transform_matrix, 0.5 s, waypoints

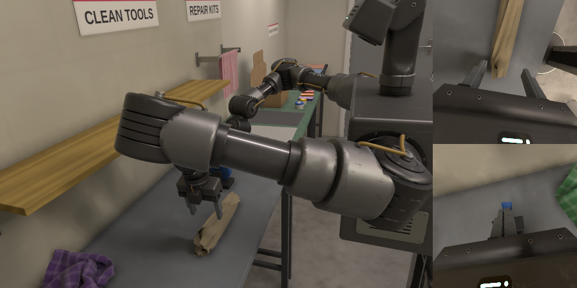R 663 -257 111, 77 1 -64, 2 -100 0, 1. L 485 83 117, 0 -24 -97, -100 -1 0, 70. Base. Camera 128 759 637, 38 -84 -38, -92 -38 -8
right matrix: 0.638 0.021 0.770 0.663 0.015 -1.000 0.015 -0.257 0.770 0.002 -0.638 0.111; gripper: 0.001
left matrix: 0.014 -1.000 -0.001 0.485 -0.970 -0.013 -0.241 0.083 0.241 0.004 -0.970 0.117; gripper: 0.070
base: 0.000 0.000 0.000

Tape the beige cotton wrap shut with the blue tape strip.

right matrix: 0.638 0.021 0.770 0.656 0.015 -1.000 0.015 -0.257 0.770 0.002 -0.638 0.119; gripper: 0.004
left matrix: 0.014 -1.000 -0.001 0.485 -0.970 -0.013 -0.242 0.084 0.242 0.005 -0.970 0.117
